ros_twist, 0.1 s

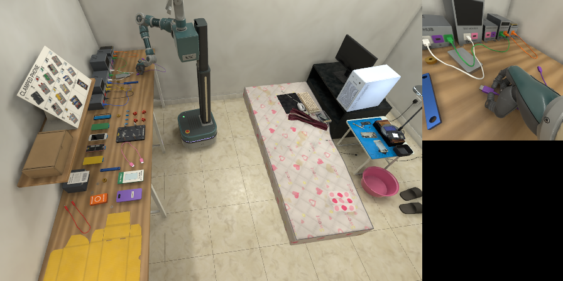R 461 -219 3, 41 16 -90, 49 -87 7, 4, tips 20 33 107, 19 60 108, 7 45 63, -10 43 56, -22 42 51. Base. Camera 262 1647 1305, -15 -58 -80, -97 26 -1

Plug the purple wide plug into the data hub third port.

twist: {linear: {x: 0.056, y: 0.007, z: 0.067}, angular: {x: -0.01, y: -0.04, z: -0.34}}
gripper: {position: 0.000}
thumb: {thumb_x: 0.000, thumb_y: 0.000, thumb_z: 0.000}
index: {index_x: 0.000, index_y: 0.000, index_z: 0.000}
middle: {middle_x: 0.000, middle_y: 0.000, middle_z: 0.000}
ring: {ring_x: 0.000, ring_y: 0.000, ring_z: 0.000}
little: {little_x: 0.000, little_y: 0.000, little_z: 0.000}
cmd_vel: {linear: {x: 0.000, y: 0.000}, angular: {z: 0.00}}
